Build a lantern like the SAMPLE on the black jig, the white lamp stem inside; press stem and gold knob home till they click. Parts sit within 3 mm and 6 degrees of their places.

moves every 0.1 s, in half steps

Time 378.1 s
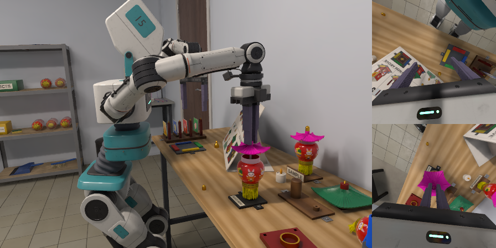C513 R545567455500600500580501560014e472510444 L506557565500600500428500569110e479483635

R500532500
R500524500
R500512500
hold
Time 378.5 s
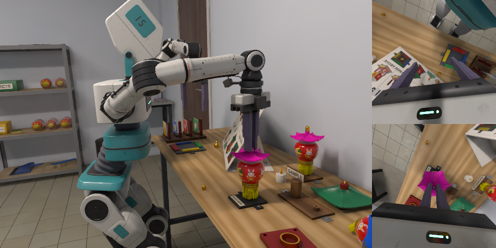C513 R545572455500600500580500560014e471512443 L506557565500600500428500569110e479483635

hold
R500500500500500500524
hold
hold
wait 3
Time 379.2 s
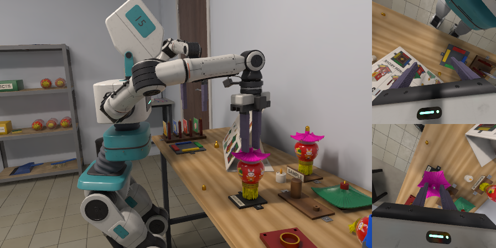C513 R545572455500600500580500560038e471512443 L506557565500600500428500569110e479483635

hold
hold
R500488500
R500472500
R498450503
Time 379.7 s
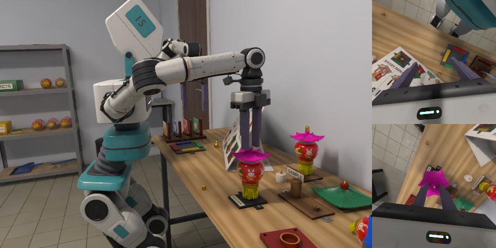C513 R545569455500600500580500560038e471512443 L506557565500600500428500569110e479483635

R494436505
R483444513
R467466521500500500497e476480495
R449498532e461496479
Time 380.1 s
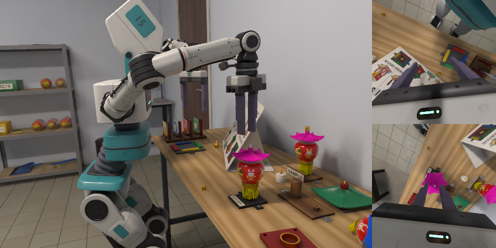C513 R541558458500600500580500560038e469507444 L506557565500600500428500569110e479483635

R437526541
R432548544
R431562546
R434572543
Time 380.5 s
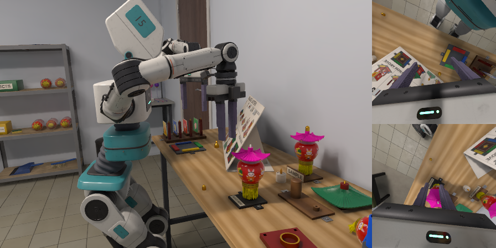C513 R526567467501600499580500560035e459513436 L506557565500600500428500569110e479483635

R437576541
R444582538
R451588533
R459592525e487552483
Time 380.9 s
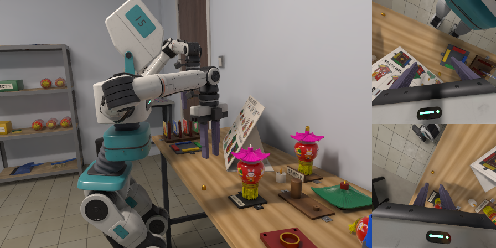C513 R514585475500600499580500560035e454522431 L506557565500600500428500569110e479483635

R469592519e492550487
R480584513e496538492
R490568507e500524497
R496546502e503518500
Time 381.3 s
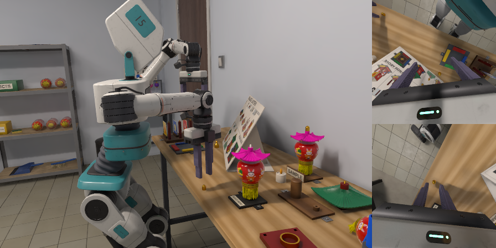C513 R509603478500600499580501560035e453531429 L506557565500600500428500569110e479483635

R499528502e503512500
R499514502e500502500
hold
hold
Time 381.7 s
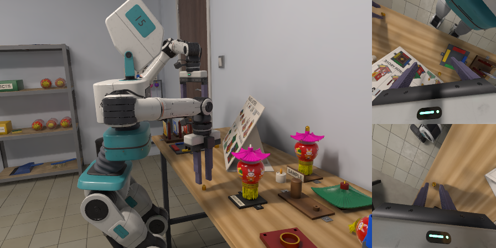C513 R509607478500600500580500560035e453532429 L506557565500600500428500569110e479483635

hold
hold
R501506498
R501514498
R500526500
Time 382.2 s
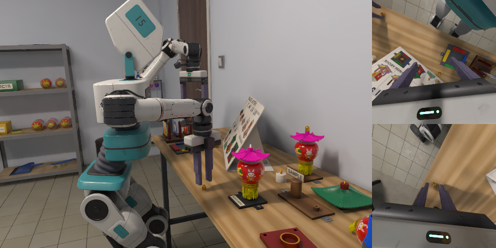C513 R509608478500600500580500560035e453532429 L506557565500600500428500569110e479483635

R499532502
R500526500
R500516500e504514501
hold
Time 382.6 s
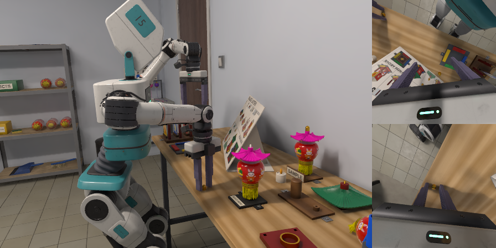C513 R509613478500600500580500560035e454534429 L506556565500600500428500569110e479482635

R500502500
hold
R500500500500500500465
hold
hold
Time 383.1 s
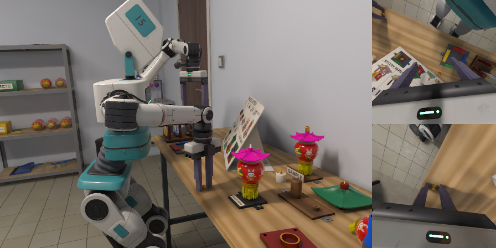C513 R509614478500600500580500560035e454534429 L506557565500600500428500569110e479482635

hold
hold
hold
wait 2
R499488502
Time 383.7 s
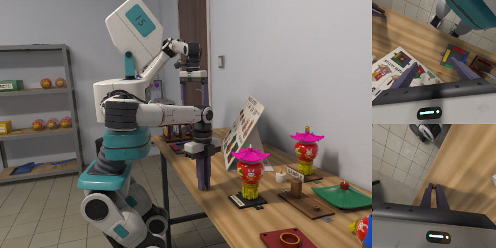C513 R509614478500600500580500560014e454534429 L506557565500600500428500569110e479482635

R500472500
R504448498
R508428496500498500500
R514412491500496500500
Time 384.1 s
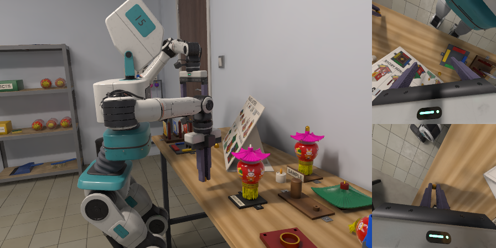C513 R510603478500600500580500560014e453533429 L506557565500600500428500569110e479482635

R523406485499494502500
R533406479499492502500e519464511
R539410474499492502500
R545412469500490500500
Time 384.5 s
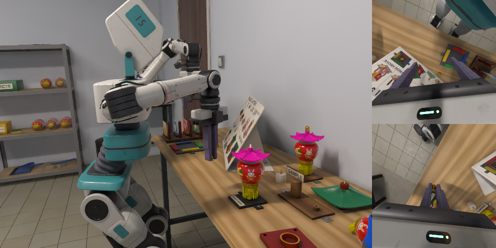C513 R517582474500600500576500565014e456526431 L506557565500600500428500569110e479483635

R552418466500488500500
R556422464498488499500
R560426462498488499500
R563430459498486499500e541458533
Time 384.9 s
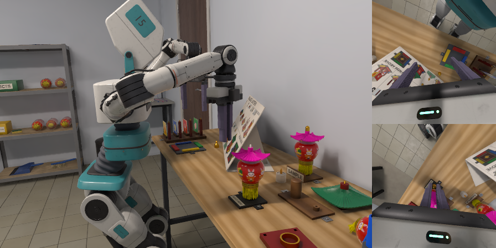C513 R529565466500600501570500571014e464519436 L506557565500600500428500569110e479483635

R563438459498486499500
R559458461497486498500
R553482465497488498500
R540512473498492499500
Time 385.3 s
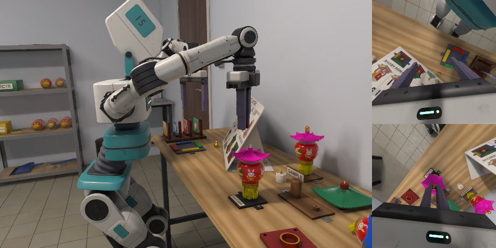C513 R541555458500600500562500578014e472513443 L506557565500600500428500569110e479483635

R526534482498496499500
R512536491498498499500
R504526498
hold
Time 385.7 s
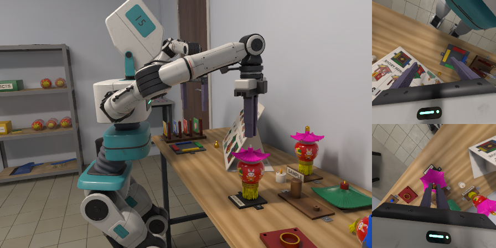C513 R545561456500600500560500580014e474515443 L506557565500600500428500569110e479483635

R500504500
hold
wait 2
R500506497
R498512496
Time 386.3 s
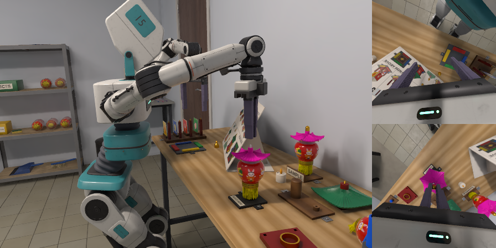C513 R545562456500600500561500580014e474516443 L506557565500600500428500569110e479483635

R500516497
R501516498
R500516500
R500518500
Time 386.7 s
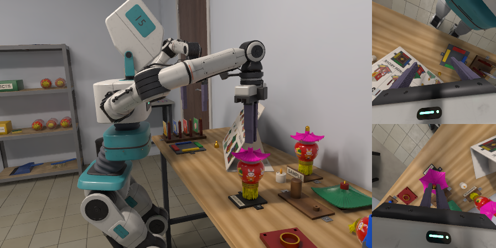C513 R545566455500600500561500580014e473517442 L506557565500600500428500569110e479483635

R500516500
R500512500
R500506500
hold
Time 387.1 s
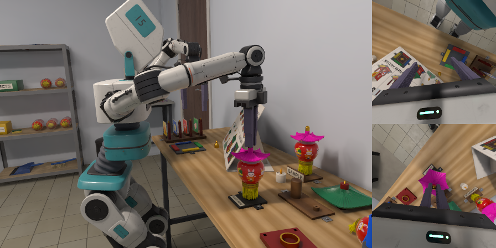C513 R545568455500600500561500580014e473518442 L506557565500600500428500569110e479483635

hold
R500506500
R500510500
R500514500
R498518499
